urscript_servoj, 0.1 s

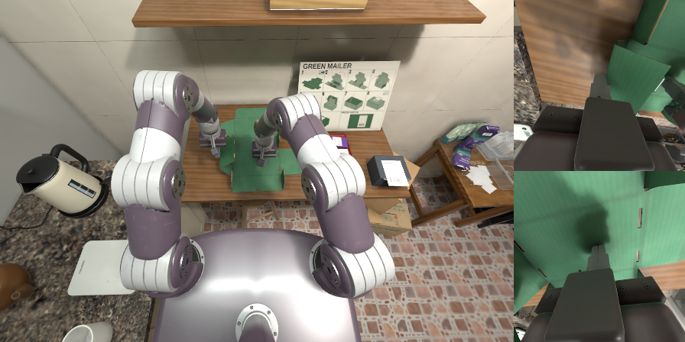R joints -20 59 13 77 0 31 19, 498 -28 15, 0 0 -100, 2 -100 0, 0. L joints -4 44 16 88 0 33 6, 497 162 85, -1 0 -100, 5 -100 0, 0. Torso joints 843. Base. Head 0 60. Camera 7 2 792, 50 0 -87, 0 -100 0
servoj([-0.3519, 1.0343, 0.2245, 1.3438, -0.0048, 0.5419, 0.3375]) # right
rq_move(255) # right
servoj([-0.0620, 0.7727, 0.2763, 1.5297, 0.0020, 0.5698, 0.1094]) # left
rq_move(255) # left
set_torso([0.843])
set_base([0.000, 0.000, 0.0000])
set_head([-0.0008, 1.0482])

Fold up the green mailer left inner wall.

servoj([-0.3507, 1.0526, 0.2256, 1.3317, -0.0069, 0.5378, 0.3384]) # right
rq_move(241) # right
servoj([-0.0912, 0.7691, 0.2679, 1.5222, 0.0098, 0.5894, 0.1316]) # left
set_base([0.000, 0.000, -0.0004])
